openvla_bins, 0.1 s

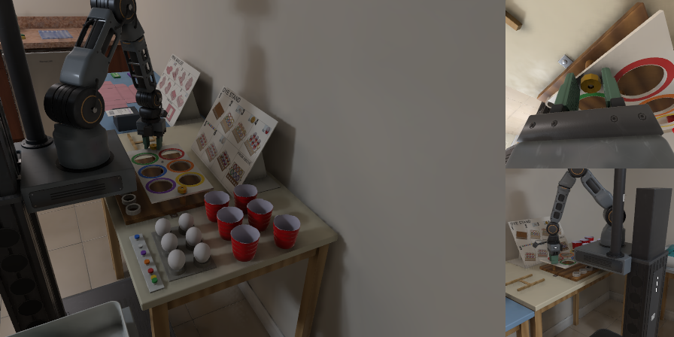R -383 -90 1391, -6 87 49, 100 8 -2, 37. Base. Camera 705, 6 -87 -49

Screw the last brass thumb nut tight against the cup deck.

128 128 128 129 123 127 101 128 128 128
